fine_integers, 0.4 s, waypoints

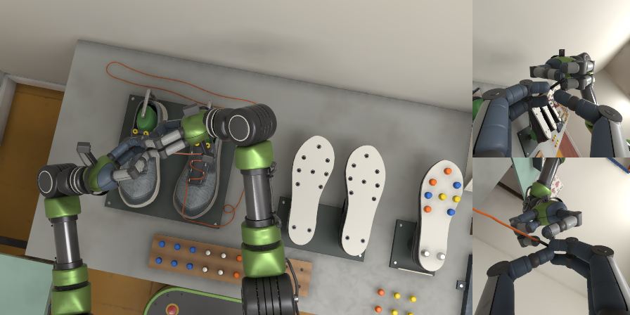R 620 167 386, -46 88 -12, -56 -19 80, 0, tips 0 -5 128, 12 5 131, -12 4 131. L 614 157 361, 62 -78 10, -56 -34 75, 5, tips 0 12 130, 12 -11 131, -12 -11 131. Base. Camera 489 -66 1452, 13 4 -99, 19 -98 -1
61952,16718,38640,-11995,19344,20208,0,0,-463,12824,1152,531,13079,-1151,448,13054,61367,15667,36119,15682,-361,11085,523,0,1172,12970,1151,-1070,13062,-1152,-1052,13095,0,0,0

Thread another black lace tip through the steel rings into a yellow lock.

61928,16687,38653,-12001,19334,20211,0,0,-334,12741,1151,314,12935,-1151,318,13005,61646,15168,36131,15656,-457,11037,61,0,772,12969,1152,-670,13062,-1151,-552,13095,-14,3,1
